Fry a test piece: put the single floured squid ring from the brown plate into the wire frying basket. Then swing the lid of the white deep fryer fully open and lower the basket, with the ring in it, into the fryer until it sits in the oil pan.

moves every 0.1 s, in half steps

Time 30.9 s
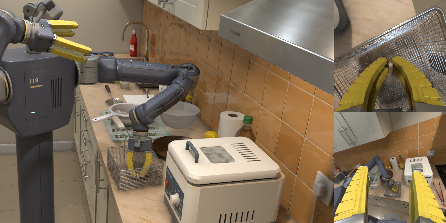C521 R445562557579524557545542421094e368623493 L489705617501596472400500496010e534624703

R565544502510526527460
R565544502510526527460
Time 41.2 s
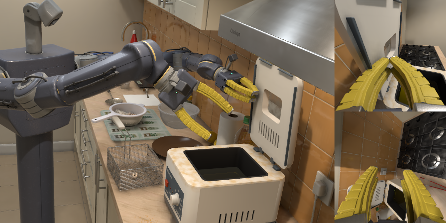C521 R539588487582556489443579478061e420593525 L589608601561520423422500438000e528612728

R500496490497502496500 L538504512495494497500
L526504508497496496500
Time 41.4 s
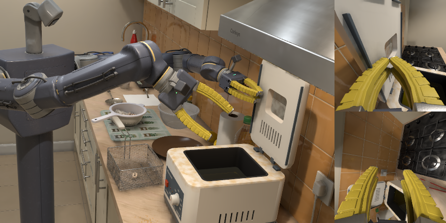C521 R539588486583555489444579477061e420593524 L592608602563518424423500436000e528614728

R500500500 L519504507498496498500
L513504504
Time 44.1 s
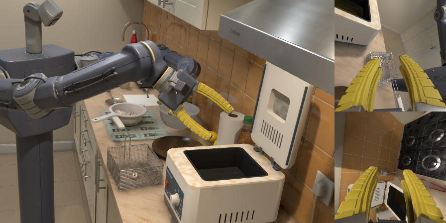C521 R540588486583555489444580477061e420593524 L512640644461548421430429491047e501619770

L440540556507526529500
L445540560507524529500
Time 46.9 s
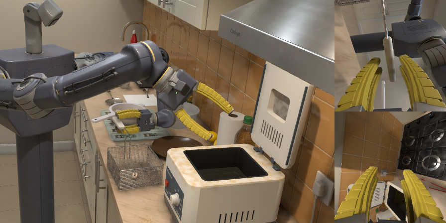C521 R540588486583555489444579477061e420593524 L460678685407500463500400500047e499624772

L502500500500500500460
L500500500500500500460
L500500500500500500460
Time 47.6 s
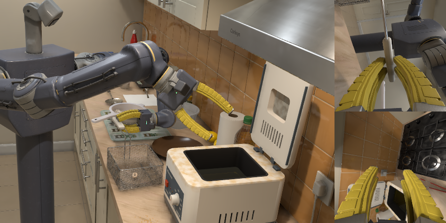C521 R540588486583555489444579477061e420593524 L461678685407500463500400500017e499624772

hold
L500498500
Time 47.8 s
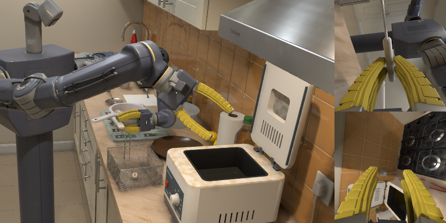C521 R540588486583555489444579477061e420593524 L461678685407500463500400500015e499624772

L500482500498500498500
L500462500493500497500
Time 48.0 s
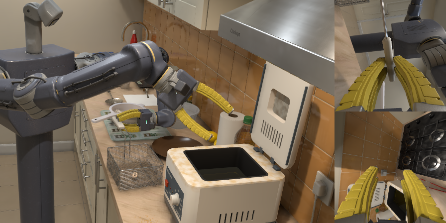C521 R540588486583555489444579477061e420593524 L461676685407500463500400500015e498623773

L500446498e472492525
L504436497494498499500
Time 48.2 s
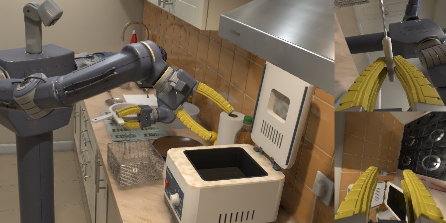C521 R540588486583555489444579477061e420593524 L461671685407501463499400501015e495622775

L506420497494496499500
L506406497494494499500
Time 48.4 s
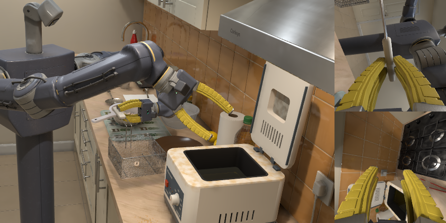C521 R540588486583555489444579477061e420593524 L461663684408501461499400501015e491621779

L508394497494494499500
L510390496494494501500
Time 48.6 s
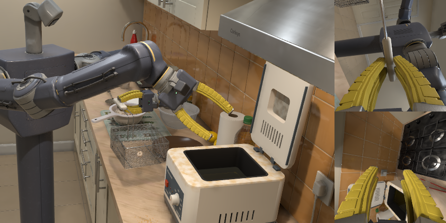C521 R539588486583555489444580477061e420593524 L462652684409502459498400501015e486619782

L513388490494492503500e467502522
L515390479494490501500
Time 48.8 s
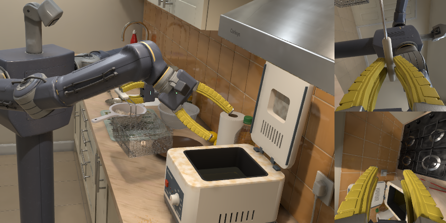C521 R540588486583555489444580477061e420593524 L464639683410501457498400501015e482619785

L520400460494486501500
L525412439494482501500
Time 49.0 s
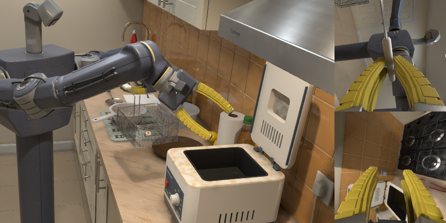C521 R540588486583555489444579477061e420593524 L466628679412502452498400501015e481619785

L530432420494478501500
L533452405494476501500
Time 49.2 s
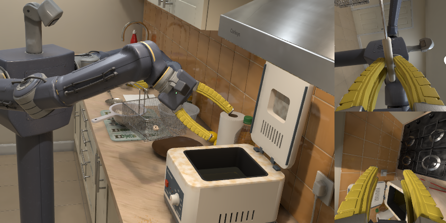C521 R540588486583555489444579477061e420593524 L469620671416501446498400501015e485619783

L536474395494474501500
L537490391496472499500
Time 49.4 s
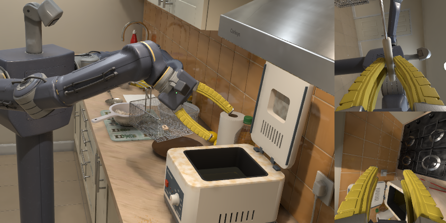C521 R540588486583555489444579477061e420593524 L472617660421500439498400502015e492619778

L537500389498472498500
L537504389498472498500
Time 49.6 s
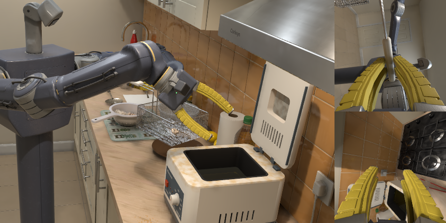C521 R540588486583555489444579477061e420593524 L476617648427500432498400501015e499619772

L537504389496472499500
L537504389495472497500
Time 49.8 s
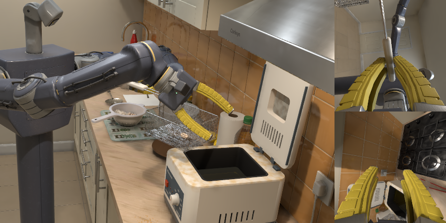C521 R540588486582555489444579477061e420593524 L480617636434500425499400502015e505620766

L537504389497472496500
L537504389497472496500e557498426
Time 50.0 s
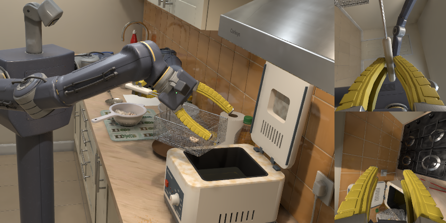C521 R540588486582555489444579477061e420593524 L484617624442500419498400501015e512621758

L537504389497472496500
L537504389499470496500
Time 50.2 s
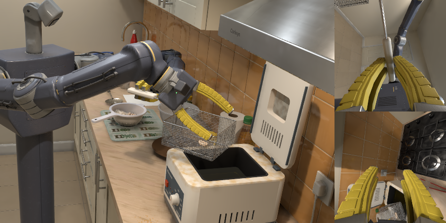C521 R540588486582555489444579477061e420593524 L487617613450500414498400501015e518620750

L535506391499466496500
L533506393497466494500
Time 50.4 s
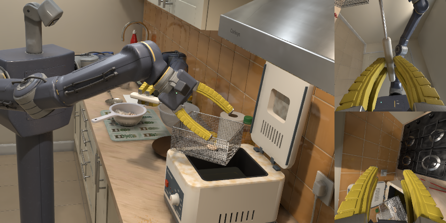C521 R540588486582555489444579477061e420593524 L491617601460500408499400501015e523619741

L530506398497466494500
L529506404499466496500
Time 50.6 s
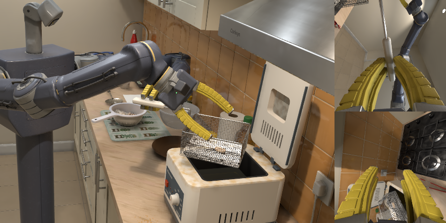C521 R540588486582555489444579477061e420593524 L494618590471500404498400501015e527618732

L524506411499464496500
L523506417499464494500
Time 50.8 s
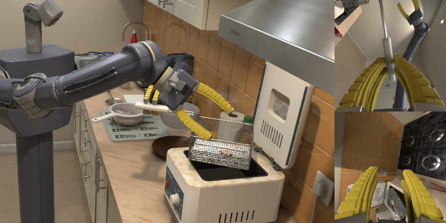C521 R540588486582555489444579477061e420593524 L497618580484500401499400501015e531616722

L520508422499466494500
L518506426501466494500
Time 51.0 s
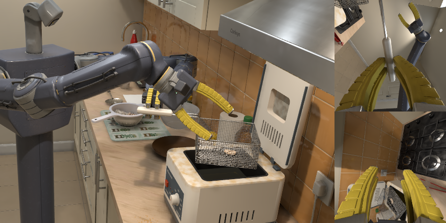C521 R540588486582555489444579477061e420593524 L499618572496499400498400501015e533615712

L517506432501466496500
L514506437501468494500
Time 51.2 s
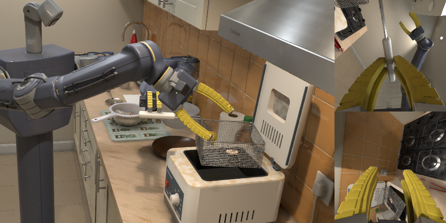C521 R540588486582555489444579477061e420593524 L501618565509500400499400500015e535614701

L511506445501472494500
L511506454501476494500
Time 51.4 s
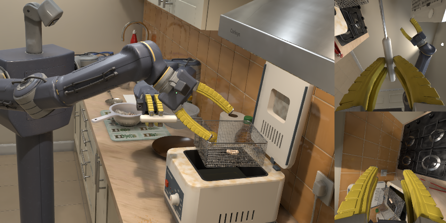C521 R540588486582555489444579477061e420593524 L502619559519500402498400500015e535615691

L508506464501482496500
L504504475501488496500
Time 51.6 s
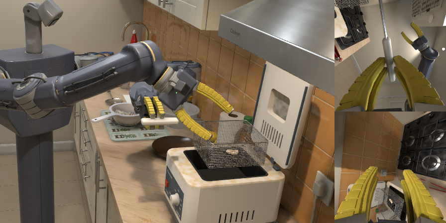C521 R540588486583555489444579477061e420593524 L504619555526500404499400499015e535615684

hold
L502500498
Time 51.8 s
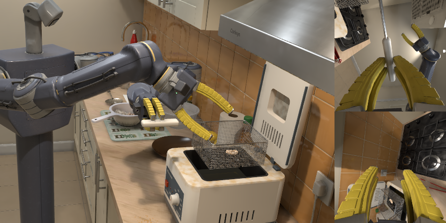C521 R540588486583555489444579477061e420593524 L504620553529500404499400499015e535616682

L502500500501500494500
hold
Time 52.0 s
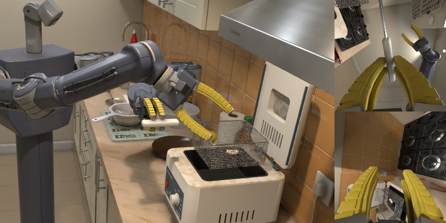C521 R540588486583555489444579477061e420593524 L504620553529500404498400499015e535616682

L498502500501500494500
L500518500
